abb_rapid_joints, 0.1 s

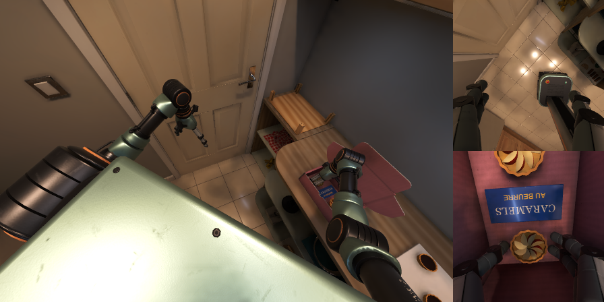R joints 35 1 49 1 -84 -140, 590 -248 20, 0 0 -100, -76 65 0, 64, tips 0 -40 145, 12 43 147, -12 40 147. L joints 5 43 119 49 -115 111, 405 371 217, 0 0 -100, -1 -100 0, 126, tips 0 75 146, 12 -74 147, -12 -74 147. Torso joints 837. Base. Camera 115 34 765, 47 25 -85, 48 -88 0
T_ROB_R: MoveAbsJ [34.8,1.2,48.8,0.9,-83.6,-140.3], vmax, fine, tool0;
T_ROB_R: g_MoveTo 64.4;
T_ROB_R: Set_thumb [0.0,-40.3,145.0];
T_ROB_R: Set_index [11.5,42.8,146.7];
T_ROB_R: Set_middle [-11.5,39.5,146.7];
T_ROB_L: MoveAbsJ [4.9,43.0,118.8,48.8,-114.9,110.9], vmax, fine, tool0;
T_ROB_L: g_MoveTo 126.1;
T_ROB_L: Set_thumb [0.0,74.9,145.5];
T_ROB_L: Set_index [11.5,-73.8,146.6];
T_ROB_L: Set_middle [-11.5,-73.7,146.6];
Set_torso [837.3];
Set_base [0.0,0.0,0.0];

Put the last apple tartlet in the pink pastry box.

T_ROB_R: MoveAbsJ [32.0,1.0,60.8,1.2,-92.3,-139.8], vmax, fine, tool0;
T_ROB_R: g_MoveTo 63.4;
T_ROB_R: Set_thumb [0.0,-40.6,145.1];
T_ROB_R: Set_index [11.5,40.2,146.7];
T_ROB_R: Set_middle [-11.5,39.6,146.9];
T_ROB_L: MoveAbsJ [4.9,43.0,118.7,48.9,-115.0,88.4], vmax, fine, tool0;
T_ROB_L: g_MoveTo 108.3;
T_ROB_L: Set_thumb [0.0,62.7,145.6];
T_ROB_L: Set_index [11.5,-61.5,146.7];
T_ROB_L: Set_middle [-11.5,-61.4,146.7];
Set_base [0.1,0.1,0.0];
